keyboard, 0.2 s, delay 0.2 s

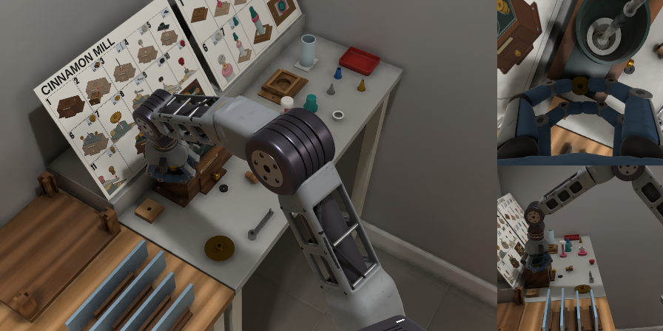R -169 1120 952, 2 98 21, 100 0 -10, 17, tips 18 -16 130, 18 17 130, -18 9 128, -18 -2 127. Camera 1194, 0 75 66, 100 -1 0

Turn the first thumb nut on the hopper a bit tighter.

> a1 w1 e6 x16
